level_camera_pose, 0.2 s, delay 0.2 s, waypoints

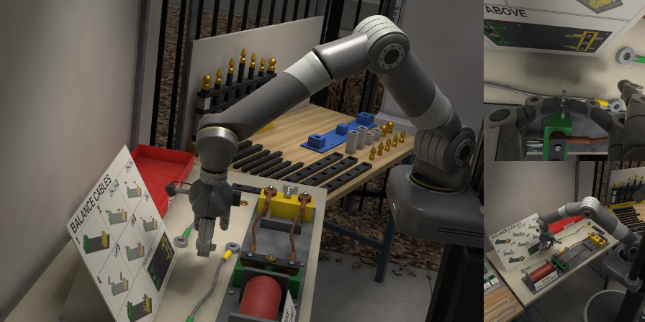R 26 831 1508, 2 100 7, 9 -7 99, 10, tips 0 -19 158, 30 96 176, 0 15 160, -30 107 171. Camera 1751, 5 38 93, 99 -13 0
R506708627502600507509493599010t500500500i500500500m500500500r500500500

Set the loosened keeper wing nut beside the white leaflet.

R498722628501600509516491598000t500508495m500488494r500502499
